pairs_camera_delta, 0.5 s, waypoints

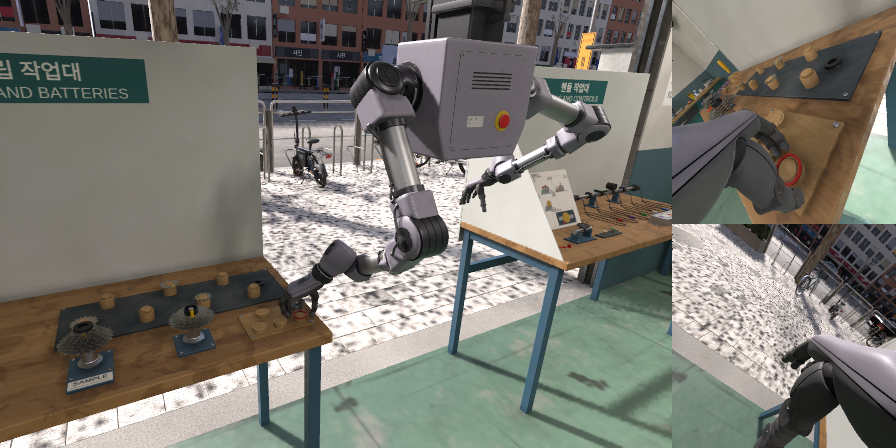R 566 -76 1683, -3 94 33, -48 -30 83, 96, tips 15 -12 123, 26 105 124, 5 106 125, -16 106 122, -40 102 103. L -105 260 1202, -5 94 33, 100 6 -1, 53, tips 15 -13 124, 24 -81 125, 5 -81 125, -11 -40 66, -27 -38 59. Base. Camera 666, 3 -94 -33

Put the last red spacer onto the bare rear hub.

R: position x=+0 y=+0 z=+0 | L: position x=+0 y=+1 z=+0 grip=-9 thumb thumb_x=+0 thumb_y=-5 thumb_z=+0 index index_x=+0 index_y=+5 index_z=+0 middle middle_x=+0 middle_y=+7 middle_z=+0 ring ring_x=+0 ring_y=+0 ring_z=+0 little little_x=+0 little_y=+0 little_z=+0
